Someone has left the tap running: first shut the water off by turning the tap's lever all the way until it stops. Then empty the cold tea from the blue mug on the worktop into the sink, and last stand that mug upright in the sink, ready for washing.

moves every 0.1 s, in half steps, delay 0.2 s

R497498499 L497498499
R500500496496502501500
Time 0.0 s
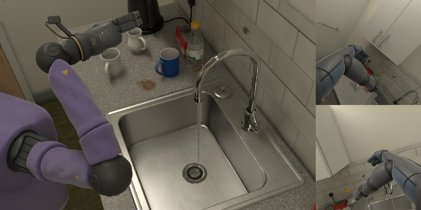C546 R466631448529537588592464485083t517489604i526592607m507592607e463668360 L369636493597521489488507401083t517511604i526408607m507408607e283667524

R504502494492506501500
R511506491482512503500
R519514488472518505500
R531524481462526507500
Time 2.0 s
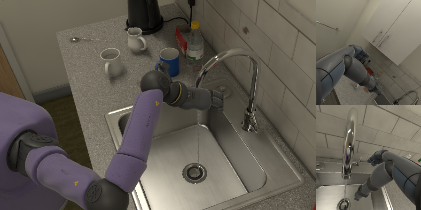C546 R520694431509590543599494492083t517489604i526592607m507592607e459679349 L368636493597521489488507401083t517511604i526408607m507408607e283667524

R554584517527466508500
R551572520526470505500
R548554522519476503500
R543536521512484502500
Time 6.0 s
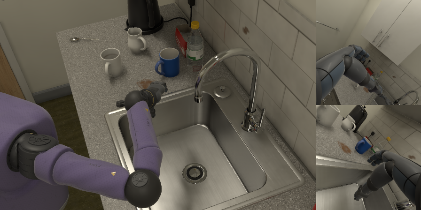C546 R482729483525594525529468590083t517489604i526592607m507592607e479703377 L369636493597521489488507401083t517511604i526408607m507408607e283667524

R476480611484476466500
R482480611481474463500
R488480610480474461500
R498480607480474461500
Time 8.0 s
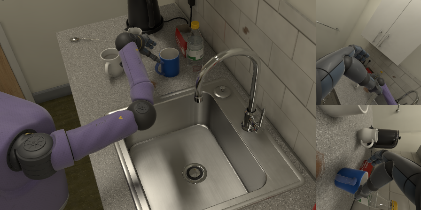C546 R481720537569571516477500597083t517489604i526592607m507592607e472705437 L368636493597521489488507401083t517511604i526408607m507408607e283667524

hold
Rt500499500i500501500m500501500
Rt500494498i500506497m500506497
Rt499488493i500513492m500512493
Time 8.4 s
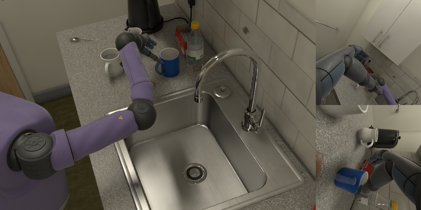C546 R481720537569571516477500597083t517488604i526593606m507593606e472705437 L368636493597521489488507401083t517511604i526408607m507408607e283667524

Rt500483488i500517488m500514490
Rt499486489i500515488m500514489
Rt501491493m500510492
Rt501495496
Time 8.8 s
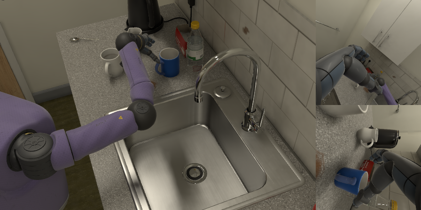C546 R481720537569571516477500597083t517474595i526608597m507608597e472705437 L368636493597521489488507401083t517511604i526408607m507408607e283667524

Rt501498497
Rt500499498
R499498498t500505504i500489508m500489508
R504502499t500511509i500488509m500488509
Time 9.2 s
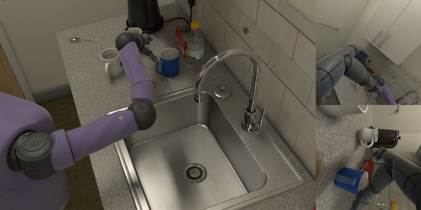C546 R481720537569571516477500597083t517469590i526613592m507613592e472705437 L368636493597521489488507401083t517511604i526408607m507408607e283667524

R508506499i500488509m500488509
R515512500t500508506i500490507m500490507
R520518503i500495503m500495503
R527524502t500504502i500496502m500496502
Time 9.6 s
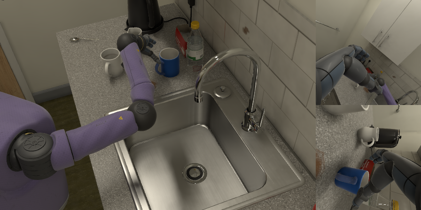C546 R483722537569571516477500597083t517479599i526599602m507599602e473706437 L368636493597521489488507401083t517511604i526408607m507408607e283667524

R529524503499498498500t500505502i500498501m500498501
R532526504t500503501i500494502m500496501
R529524503500500500500t500495497i500499501m500499501
R523520504t500501501
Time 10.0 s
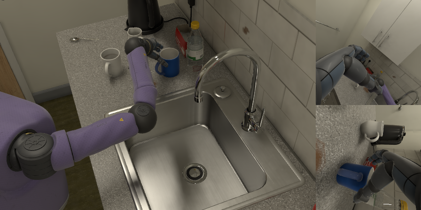C546 R490728538569570516477500597083t517485602i526595605m507595605e473708437 L368636493597521489488507401083t517511604i526408607m507408607e283667524

R518514501t500508503i500494502m500498501
R511510500t500501500i500501500m500501500
R506504500t500502501i500501500m500501500
R502500499t501498499i500503499m500503499
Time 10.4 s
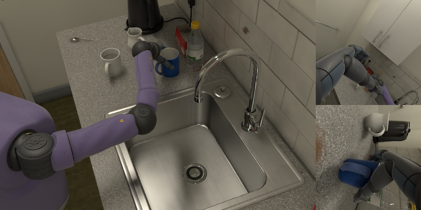C546 R494732539569571516477500597083t517488603i526592606m507592606e472710437 L368636493597521489488507401083t517511604i526408607m507408607e283667524

hold
Rt499500500
Rt499500500
Rt499504502i500494501m500494501
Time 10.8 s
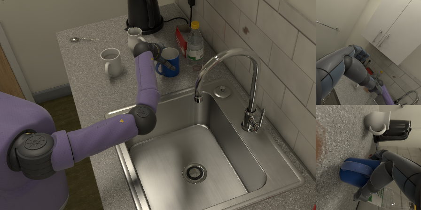C546 R495733539569571516477500597083t518486602i526595605m507595605e472710437 L368636493597521489488507401083t517511604i526408607m507408607e283667524

hold
Rt500504502
Rt500499500i500494501m500494501
Ri500493500m500493500
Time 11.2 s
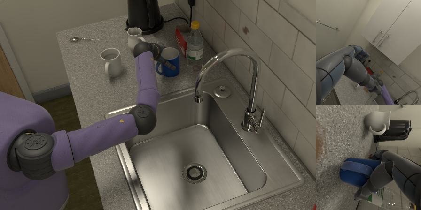C546 R495733539569571516477500597083t517488604i526590606m507590606e472710437 L368636493597521489488507401083t517511604i526408607m507408607e283667524

Ri500494500m500494500
Rt500505502i500497501m500499501
Rt500519505i500490501m500496501
Rt500531505i500482500m500491501
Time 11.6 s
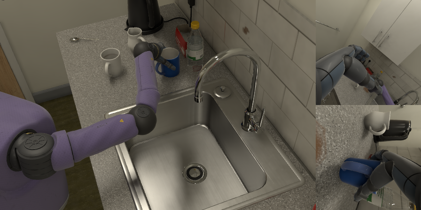C546 R495733539569571516477500597083t517487603i526585606m507585606e472710437 L368636493597521489488507401083t517511604i526408607m507408607e283667524

Rt500533503i500476499m500487500
Rm500486500
Rt500526501i500474498m500485500
hold
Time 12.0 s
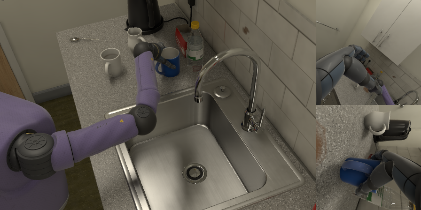C546 R495732539569571516477500597073t517497606i526586607m507586607e472710437 L368636493597521489488507401083t517511604i526408607m507408607e283667524

hold
hold
R497490499
R497482499
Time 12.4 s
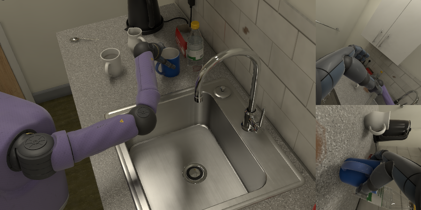C546 R495732539569571516477500597072t517497606i526584607m507584607e472710437 L368636493597521489488507401083t517511604i526408607m507408607e283667524

R498466494
R499454487502502499500
R500448472502508499500t498524501
R502452458500512500500
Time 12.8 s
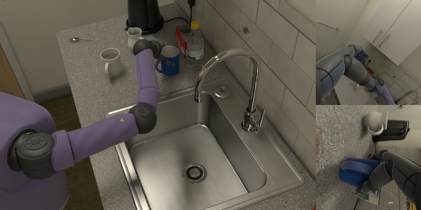C546 R495728538569571516477500597072t518497606i526584607m507584607e473708436 L369636493597521489488507401083t517511604i526408607m507408607e283667524

R506462439500516500500
R508472423500520500500e522486452
R508478413500522500500
R510482407500524500500
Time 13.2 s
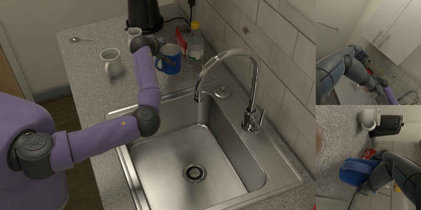C546 R497720526570571508489500599072t517497606i526584607m507584607e477705428 L369636493597521489488507401083t517511604i526408607m507408607e283667524

R509490406500526500500
R509494406500526500500
R510496407498526501500
R510498407498528501500
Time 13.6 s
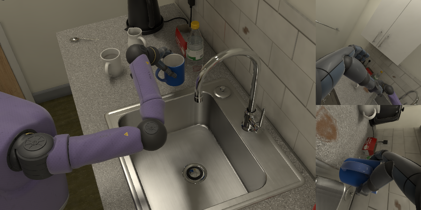C546 R500719503571570494510499600072t517497606i526584607m507584607e481705414 L369636493597521489488507401083t517511604i526408607m507408607e283667524

R510504407500528500500
R511508409500528500500
R512510411500528500500
R509514416501528502500
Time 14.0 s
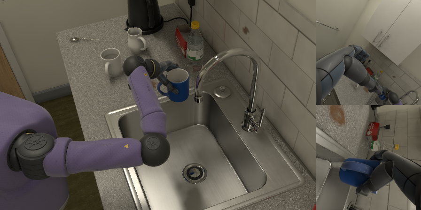C546 R502721485568571481528499596072t517497606i526584607m507584607e482705400 L369636493597521489488507401083t517511604i526408607m507408607e283667524

R508520430501526508500
R505526448505524513500
R503530469509522518500
R499530487512518523500t498524502
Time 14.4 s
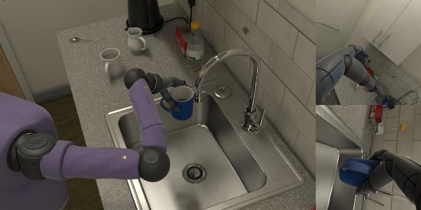C546 R504726470559575470546500589072t517497606i526584607m507584607e482704389 L369636493597521489488507401083t517511604i526408607m507408607e283667524

R497532499516516528500
R499534503518516529500
R500532504518514529500
R500530506520514529500
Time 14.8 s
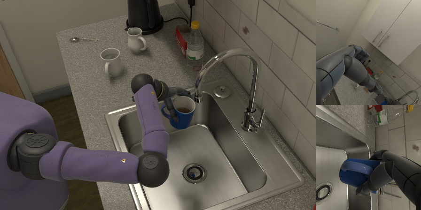C546 R504735469539588472557501582073t516496606i526584607m507584607e481705387 L369636493597521489488507401083t517511604i526408607m507408607e283667524

R501528504520516529500
R503526503521516526500
R503524503523514525500
R503522501523514525500
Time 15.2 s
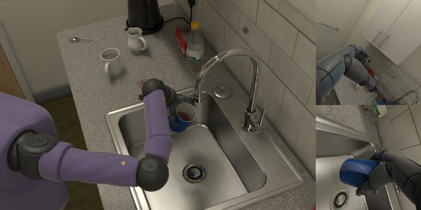C546 R505743470517597483566502575073t516496606i526584607m507584607e481705384 L369636493597521489488507401083t517511604i526408607m507408607e283667524

R504520499520514524500
R504518499520512522500
R504516500521512520500
R506514498523512519500
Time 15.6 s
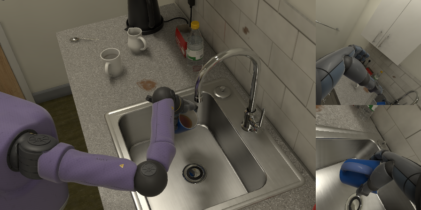C546 R506749471496600500573503568073t515496606i526584607m507584607e480705380 L369636493597521489488507401083t517511604i526408607m507408607e283667524

R505510496523512519500t501524502
R505508496520512518500
R505504496522512517500
R507500495524512516500
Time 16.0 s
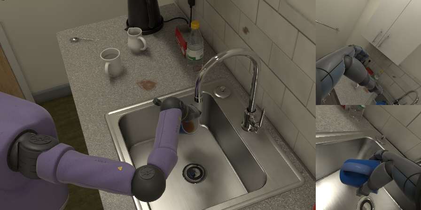C546 R507753471482597517578504562072t515496606i526584607m507584607e479704376 L369636493597521489488507401083t517511604i526408607m507408607e283667524

R506494493524512516500
R506492493522512517500
R506490493524512516500
R505488491524512516500
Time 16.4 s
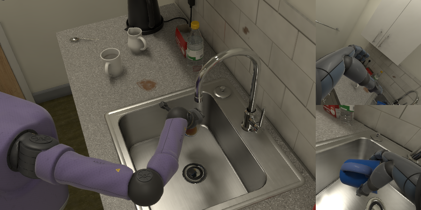C546 R509753471474591533583504556072t515496606i526584607m507584607e477702372 L369636493597521489488507401083t517511604i526408607m507408607e283667524

R505486491523512514500t502523502
R505488491525512514500
R504488490525512514500
R504488490525512514500
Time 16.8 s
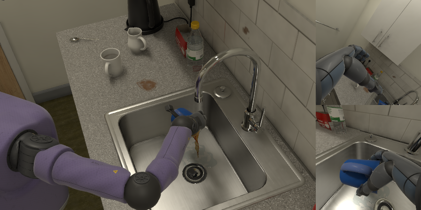C546 R510751470468580551587504549072t515496606i526584607m507584607e476699368 L369636493597521489488507401083t517511604i526408607m507408607e283667524

R504490490527512513500
R504490488526512511500e495502487
R502490488524512512500t503523502
R501490491523510510500
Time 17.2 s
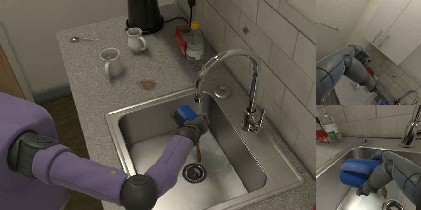C546 R512749468466563570591504541072t515496606i526584607m507584607e474698364 L369636493597521489488507401083t517511604i526408607m507408607e283667524

R503494490520510507500
R503494490517510506500
R501494491516508507500
R500492494515504505500
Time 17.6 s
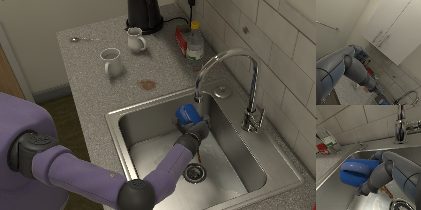C546 R513748467468552579594504535072t517496606i526584607m507584607e473699362 L369636493597521489488507401083t517511604i526408607m507408607e283667524

R499494496512502502500
R497494499510502503500
hold
hold
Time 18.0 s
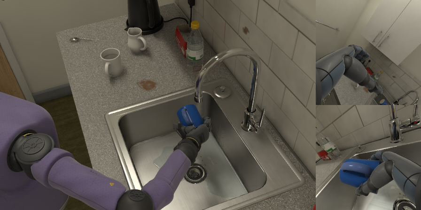C546 R513748466469544584595504532072t517496606i526584607m507584607e471706359 L369636493597521489488507401083t517511604i526408607m507408607e283667524

hold
R497492499
hold
R497494499499498496500
